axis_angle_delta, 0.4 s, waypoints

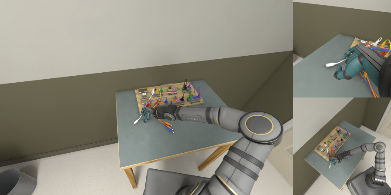R 436 260 48, -25 56 -79, 92 40 0, 16, tips 14 20 90, 14 59 91, 6 37 62. Base. Camera 20 170 654, 69 10 -71, 15 -99 0

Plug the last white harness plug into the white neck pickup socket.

position: -0.3 1.6 -1.2; rotation: -0.21 -0.18 0.96 9.8; gripper: 0.7; thumb: 0.1 0.8 -0.2; index: 0.1 -0.8 -0.2; middle: 0.0 0.0 -0.2
base: 0.0 0.0 0.0
